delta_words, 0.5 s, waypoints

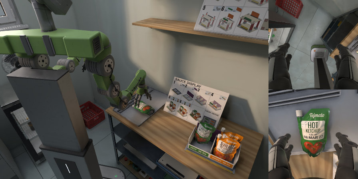R 32 850 1117, 4 100 -5, 76 0 65, 126, tips 18 -71 147, 18 71 147, -18 71 146, -18 -71 147. L -431 656 1372, 0 100 0, 97 0 -23, 126, tips 18 74 147, 18 -74 147, -18 -74 147, -18 74 147. Base. Camera 931, -3 54 84, 100 5 0

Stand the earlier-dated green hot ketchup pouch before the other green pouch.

R right 2 down 65 ccw 1 open 1t500500500i500500500m500501500r500499500 L right 0 B500500500
